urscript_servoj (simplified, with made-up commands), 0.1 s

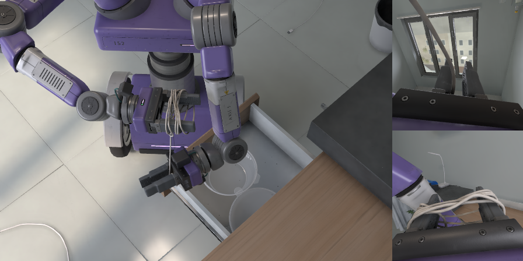R joints 32 71 63 96 37 30 52, 510 122 426, 9 99 9, 99 -10 12, 66. L joints -11 69 -32 87 -59 -84 12, 620 17 267, 51 -86 0, 83 49 27, 22. Torso joints 172. Camera 1111 191 1410, -49 -5 -87, -6 100 -3
right: servoj([0.5582, 1.2410, 1.1035, 1.6836, 0.6378, 0.5191, 0.9086])
right: rq_move(77)
left: servoj([-0.1933, 1.2118, -0.5573, 1.5137, -1.0344, -1.4739, 0.2094])
left: rq_move(196)
set_torso([0.172])

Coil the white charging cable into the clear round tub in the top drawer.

right: servoj([0.5267, 1.1797, 1.0284, 1.6958, 0.8054, 0.5586, 1.2236])
right: rq_move(76)
left: servoj([-0.1849, 1.2263, -0.5544, 1.4899, -1.0332, -1.4692, 0.2165])
